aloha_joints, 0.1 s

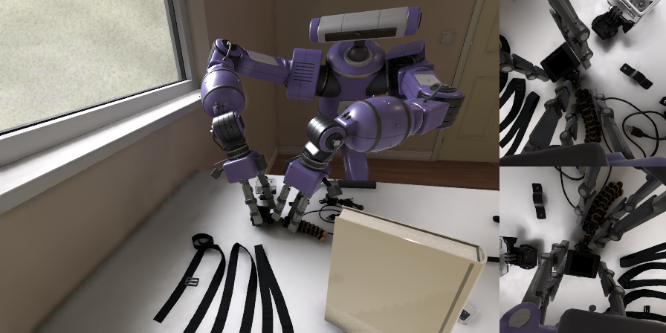R joints -35 131 46 87 134 -46 -80, 640 -323 39, 17 31 -93, 98 -7 16, 64. L joints 119 22 -73 62 91 -72 -53, 650 -240 34, -1 -32 -95, -89 44 -14, 34. Torso joints 273. Camera 1195 -229 458, -88 -18 -45, -16 98 -7
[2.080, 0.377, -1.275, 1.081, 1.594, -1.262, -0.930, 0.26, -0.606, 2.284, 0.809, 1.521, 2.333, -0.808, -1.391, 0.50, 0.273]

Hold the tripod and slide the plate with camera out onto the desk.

[2.076, 0.345, -1.281, 1.026, 1.603, -1.282, -0.962, 0.25, -0.623, 2.295, 0.812, 1.506, 2.343, -0.809, -1.411, 0.39, 0.273]
